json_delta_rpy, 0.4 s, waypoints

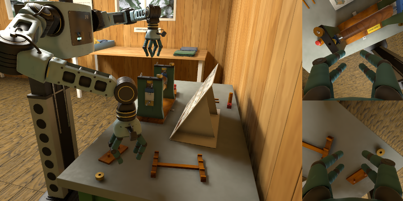R 452 -390 72, 0 0 -100, -86 -52 0, 42, tips 19 -29 131, 19 29 131, -19 29 131, -19 -30 131. L 400 261 300, 0 0 -100, -52 -85 0, 32, tips 19 24 131, 19 -24 131, -19 -23 131, -19 24 131. Base. Camera 641 -940 481, -19 91 -36, 98 20 1

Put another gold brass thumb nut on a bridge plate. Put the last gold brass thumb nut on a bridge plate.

{"right": {"position": {"x": 0.4, "y": -2.0, "z": -2.0}, "rotation": {"roll": 0.2, "pitch": 0.1, "yaw": -0.4}, "thumb": {"thumb_x": 0.0, "thumb_y": 0.1, "thumb_z": 0.0}, "index": {"index_x": 0.0, "index_y": -0.3, "index_z": 0.1}, "middle": {"middle_x": 0.0, "middle_y": 0.8, "middle_z": -0.1}, "ring": {"ring_x": 0.0, "ring_y": -0.8, "ring_z": -0.1}}, "left": {"position": {"x": 0.4, "y": -2.0, "z": 0.0}, "rotation": {"roll": -0.1, "pitch": 0.2, "yaw": -0.6}, "thumb": {"thumb_x": -0.2, "thumb_y": 0.5, "thumb_z": -0.4}, "index": {"index_x": 0.0, "index_y": 0.1, "index_z": 0.1}, "middle": {"middle_x": 0.0, "middle_y": 0.2, "middle_z": 0.2}, "ring": {"ring_x": 0.0, "ring_y": -0.3, "ring_z": 0.1}}, "base": {"forward": -61.5, "left": 11.1, "turn_left": -4.7}}
